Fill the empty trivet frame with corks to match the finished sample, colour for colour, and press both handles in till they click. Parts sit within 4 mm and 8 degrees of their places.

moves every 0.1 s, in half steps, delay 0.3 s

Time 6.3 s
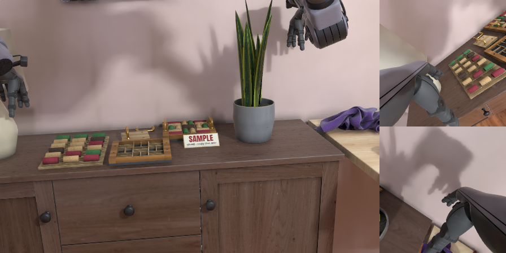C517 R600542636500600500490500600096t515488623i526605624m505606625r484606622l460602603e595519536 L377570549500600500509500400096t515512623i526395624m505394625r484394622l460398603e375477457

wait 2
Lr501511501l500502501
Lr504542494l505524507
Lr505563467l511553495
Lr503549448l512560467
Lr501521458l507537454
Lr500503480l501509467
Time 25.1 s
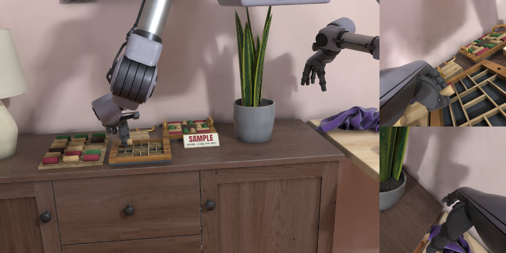C517 R614575621499600500471500596096t515488623i526605624m505606625r484606622l460602603e657531525 L447611589509595529512527405017t515470625i522438626m505437625r488458556l472460551e473540483

L503506500500500513500t498503500i500500499
L501504498499500510500t498505501i500498500m500497500
L498500499t498509500i501492499m500494500r500501503l500501502
L493482496t498513500i501489499m500492500r500501505l500501504
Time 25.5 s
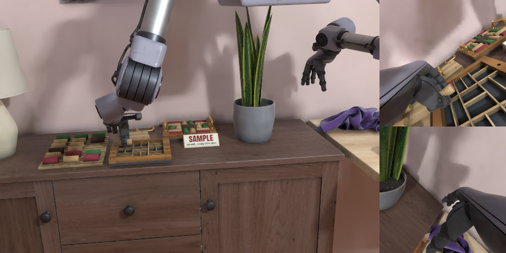C517 R614575621499600500471500596096t515488623i526605624m505606625r484606622l460602603e657531525 L446611589502596528509527404019t516470624i522436626m505435625r488458556l472461551e476541483

L482464487497500500500t498514500i501493499m500495500r500500507l500501505
L456460471490500499500t500505500i500498500m500498500r500501506l500501505
L428472458483500499500t501498500i500502500r500501505l500501504
L413484451481500497500t501496500
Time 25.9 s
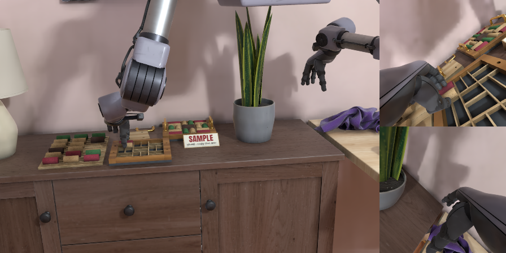C517 R614575621499600500471500596096t515488623i526605624m505606625r484606622l460602603e658531525 L446610588498596527508527404033t515477624i523429625m505430625r488459558l473462553e477541483

L412494450483500499500t500497500
L414506447483498499500r500500501l500500501
L415512449483498499500
L417520449483500499500
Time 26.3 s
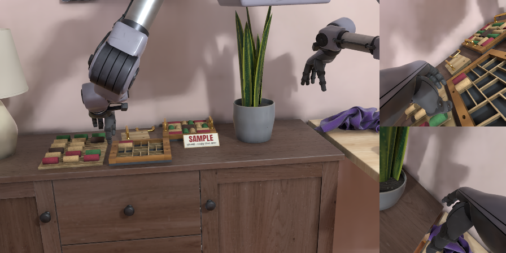C517 R614575621498600500471500596096t515488623i526605624m505606625r484606622l460602603e658531525 L434604580499598518508518402038t515480624i523427625m505427625r489460565l473463559e461531477

L422524453484500500500
L443522465489500501500
L462518476493500499500
L482512490
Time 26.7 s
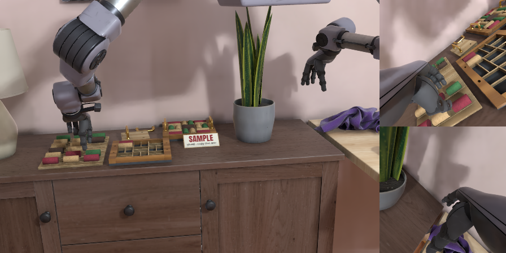C517 R614575621498600500471500596096t515488623i526605624m505606625r484606622l460602603e658531525 L416607569500600506509506401037t515479624i523428625m505427625r489460566l473463559e446519478

L493504496
hold
hold
L502516501499498502500t500499500i500501500m500502500
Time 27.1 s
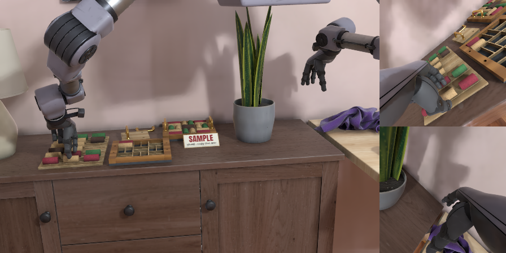C517 R614575621499600500471500596096t515488623i526605624m505606625r484606622l460602603e658531525 L407610563501600500509500400037t515479624i523428625m505427625r489460566l473463559e442517480

L502530501t500496500i500504500m500505500
L503528503500498500500
L500514500t500496500i500504500m500505500
Lt500496500i500504500m500503501
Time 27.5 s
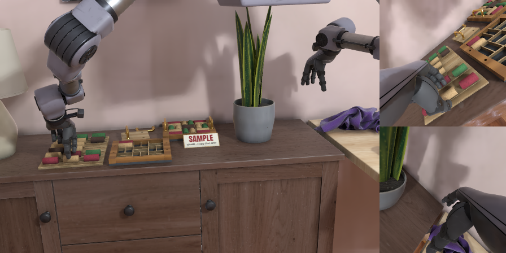C517 R614575621499600500471500596096t515488623i526605624m505606625r484606622l460602603e657531525 L407611563500600500509500400036t515479624i523428625m505428625r489460566l473463559e443518481

Li500504500m500502501
L500500503t500496500i500504500m500505500
Lt500496500i500504500m500505500
Lt500499500i500504500m500502500
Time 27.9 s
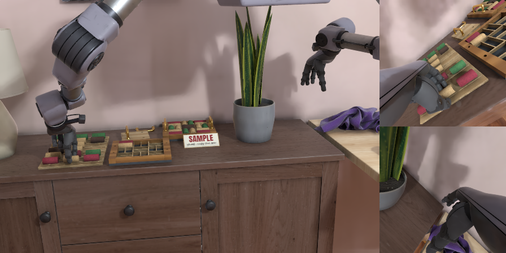C517 R614575621499600500471500596096t515488623i526605624m505606625r484606622l460602603e657531525 L407615563500600500510500401024t515474624i522434625m505436625r489460566l473463559e445522482

Lt500501500i500504500m500499500
Lt500497499i500500499m500502499
Lt501492498i500501499m500505498r500500499l500500499
L500498500t501487497i500503499m500507498r500500497l500500497
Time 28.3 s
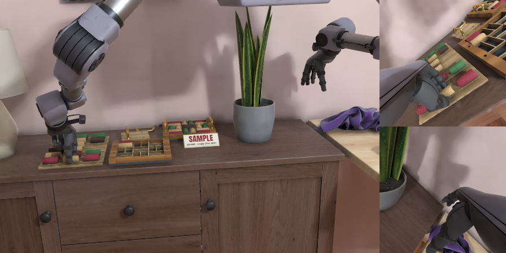C517 R614575621499600500471500596096t515488623i526605624m505606625r484606622l460602603e658531525 L407615563500600500510500401019t515472625i522437625m505438626r489460566l473463559e445522482

L500492500i500505499
L504470501r500500497l500500497
L512448502m500507497r500500497l500500498
L537436505500500497500l500500498
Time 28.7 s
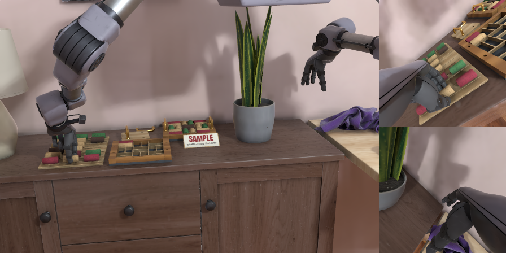C517 R614575621499600500471500596096t515488623i526605624m505606625r484606622l460602603e658531525 L407615563500600500510500401018t515471624i522437625m505439626r489460565l473463558e445522482

L565438510501500493500r500500497l500500498
L591452513501500490500
L602474515502502488500r500499497l500499498
L605500515502502488500
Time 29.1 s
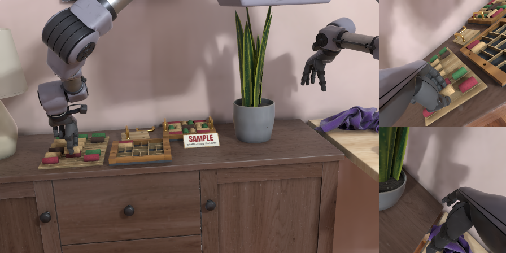C517 R614575621498600500471500596096t515488623i526605624m505606625r484606622l460602603e658531525 L412604564501600500510500401017t515471624i522438625m505439626r489460561l473463555e440511476

L602518515502500491500
L597534516501500493500r500499498l500499499
L585546514501502493500
L559548510
